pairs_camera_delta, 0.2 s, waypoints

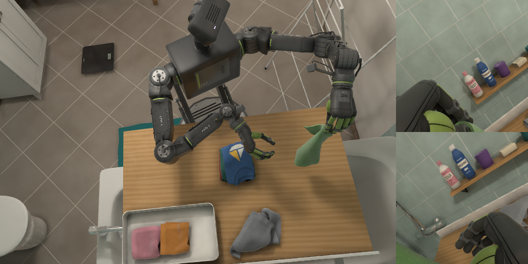R 288 61 1208, 96 25 10, -20 92 -35, 25, tips 16 29 123, 21 68 125, 4 70 125, -12 71 121, -27 73 109. L 428 -11 1010, -3 76 65, 11 -64 76, 0, tips 14 -41 125, 22 -53 126, 4 -50 126, -13 -47 122, -28 -49 109. Base. Camera 2248, -11 -37 -92

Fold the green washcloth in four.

R: position x=+11 y=-16 z=+4 rotation rx=-0.3 ry=+0.4 rz=+0.9 grip=+7 thumb thumb_x=+0 thumb_y=-6 thumb_z=+0 index index_x=+0 index_y=+3 index_z=+0 middle middle_x=+0 middle_y=+0 middle_z=+0 ring ring_x=+0 ring_y=+0 ring_z=+0 little little_x=+0 little_y=+0 little_z=+0 | L: position x=+3 y=+5 z=-2 rotation rx=-0.4 ry=-1.4 rz=-3.2 thumb thumb_x=+6 thumb_y=-42 thumb_z=-23 index index_x=-4 index_y=+26 index_z=-12 middle middle_x=+1 middle_y=+12 middle_z=-6 ring ring_x=+0 ring_y=+0 ring_z=+0 little little_x=+0 little_y=+0 little_z=+0 | base forward=+0 left=+0 turn_left=+0.0
